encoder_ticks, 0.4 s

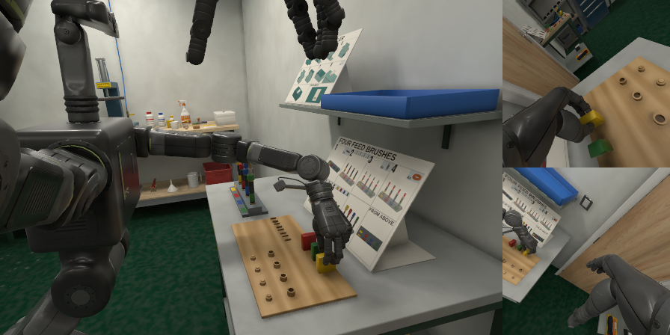R joints 153 72 -84 94 -82 115 -156, 325 -424 497, 0 0 -100, 100 -1 0, 96, tips 15 -12 123, 21 106 124, 4 106 125, -13 107 122, -28 104 102. L joints 86 -4 -92 48 111 -56 -47, 538 -154 49, -1 0 -100, -1 100 0, 12, tips 15 -33 124, 23 -60 126, 5 -61 125, -9 -41 58, -21 -41 52. Torso joints 253. Base. Camera 255 -701 462, 19 94 -28, 97 -22 -7
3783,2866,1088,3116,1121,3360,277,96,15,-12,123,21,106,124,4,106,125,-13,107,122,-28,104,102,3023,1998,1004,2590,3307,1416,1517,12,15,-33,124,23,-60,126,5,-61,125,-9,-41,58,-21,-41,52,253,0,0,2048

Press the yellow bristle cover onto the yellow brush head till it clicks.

3785,2864,1089,3113,1121,3362,277,96,15,-12,123,21,106,124,4,106,125,-13,107,122,-28,104,102,3098,2050,1001,2680,3325,1399,1594,0,19,-63,111,21,-43,119,5,-47,118,-10,-42,56,-21,-41,52,252,0,0,2048
